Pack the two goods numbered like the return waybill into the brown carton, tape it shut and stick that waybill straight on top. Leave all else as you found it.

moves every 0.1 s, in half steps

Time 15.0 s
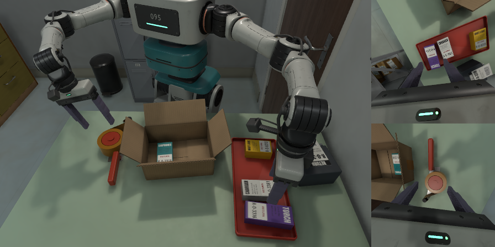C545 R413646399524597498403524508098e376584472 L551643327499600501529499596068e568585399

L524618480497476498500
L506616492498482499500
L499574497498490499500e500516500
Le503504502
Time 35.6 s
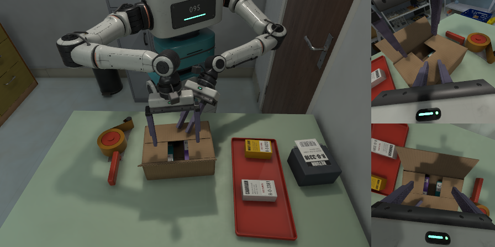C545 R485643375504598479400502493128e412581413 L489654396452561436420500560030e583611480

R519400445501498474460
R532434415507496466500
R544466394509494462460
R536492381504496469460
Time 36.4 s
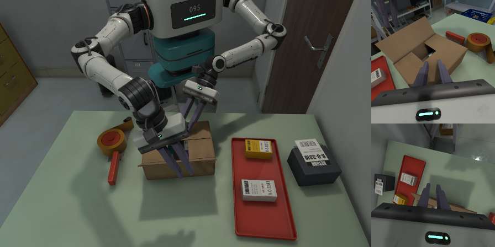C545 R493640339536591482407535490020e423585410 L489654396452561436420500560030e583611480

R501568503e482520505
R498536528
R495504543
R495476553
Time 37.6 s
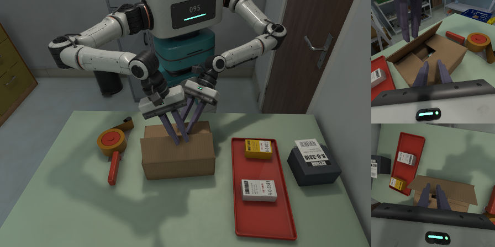C545 R489642372530594482405529491020e403584417 L489654396452561436420500560030e583611480

R477558540505500506500
R480572522502502511500e492512504
R484576506498502513500e504508498
R486556495498500510500
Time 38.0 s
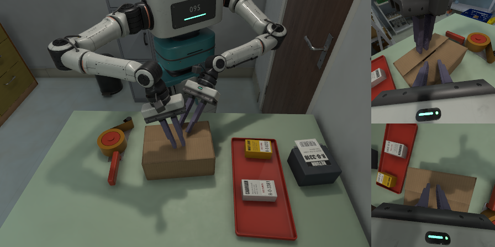C545 R486654377524595481403523492020e401586419 L489654396452561436420500560030e583611480

hold
R493512493501500503500
hold
R493504493 L504534505
R488462496 L504506508e498480492
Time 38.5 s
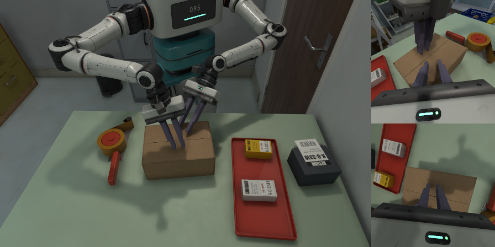C545 R485654377523596481403521491020e401587418 L489654396453562437420500560030e583611480

R477416501503500502500 L503474509e502462490
R459400506509500504500 L500440507e505452489
R437412507517498507500 L499422509
R409448505526498511500 L500420507
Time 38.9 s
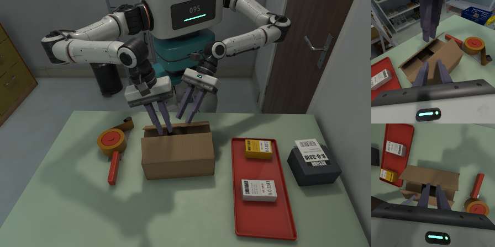C545 R474635379519598490402519493020e397582421 L489641398454564438419500559030e584602478

R388482500536498515526 L499426504
R381506500537496516500 L498456503
R381520500536496515500 L499486502
R384538500534498514500
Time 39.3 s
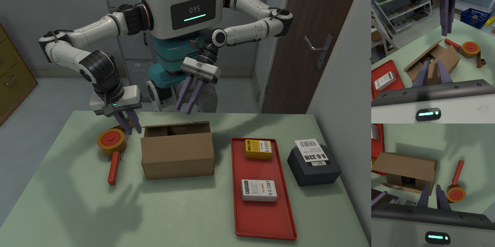C545 R449636379509598518401510494020e394582423 L489633398455564438420500559030e585596477

R389552499531498514500
R393560499528498512500e506508495
R403568499525498513500
R434586500524498512500
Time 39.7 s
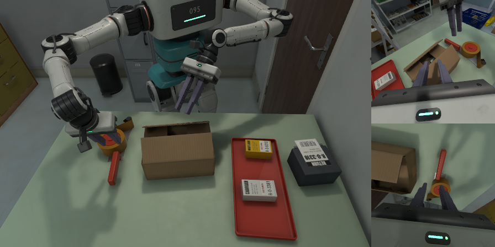C545 R427650379501592539400503495046e395585422 L489633398455564438420500559030e585596477

R466598503519498511500
R487566501510498507500
R496524499
hold
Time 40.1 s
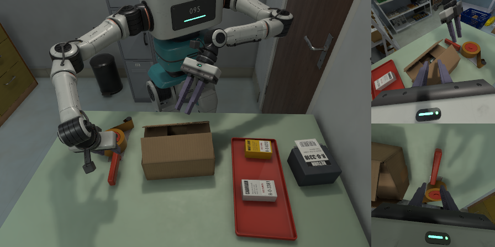C545 R424661380497589545400500494046e400590419 L489633398455564438420500559030e585596477

hold
R501500498500500500500
hold
R501514503
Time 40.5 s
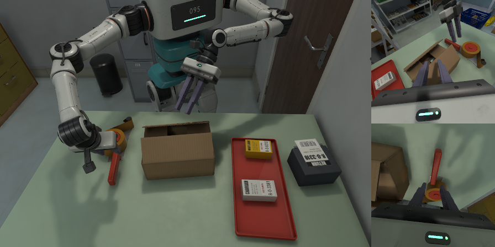C545 R424661380497589545400500494046e400590419 L489633398455564438420500559030e585596477

R501538506
R502556508
R500560510
R499552509
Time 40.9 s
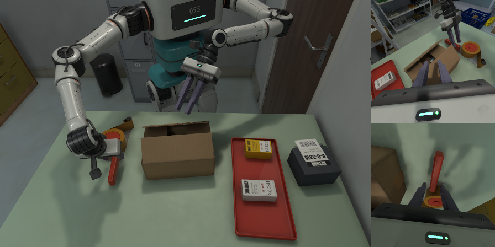C545 R424673382497589546400500494046e400593419 L489633398455564438420500559030e585596477

R499538504
R501528503
R501524503
R499520502
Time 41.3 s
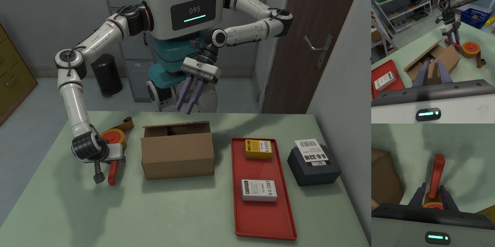C545 R424679382497589545400500494046e401596419 L489633398455564438420500559030e585596477

R500514500
R500508500
hold
R500500500
R500500500500500500460
